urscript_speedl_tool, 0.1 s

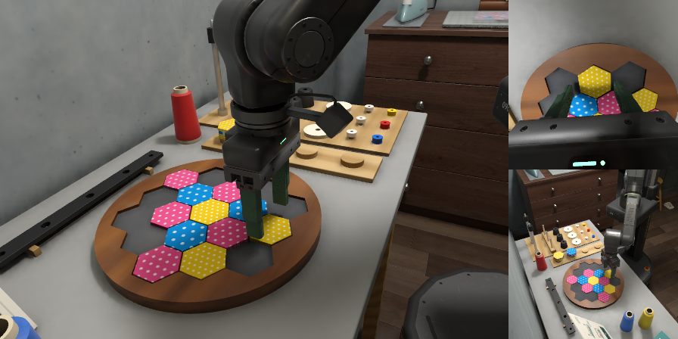R -1 288 380, 0 100 0, -48 0 -88, 64. Camera 334, -4 51 86, 100 7 0

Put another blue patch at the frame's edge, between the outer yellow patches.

speedl(in_tool([-0.075, -0.142, -0.139, 0.00, 0.00, 0.00]), a=5)
rq_move(106)
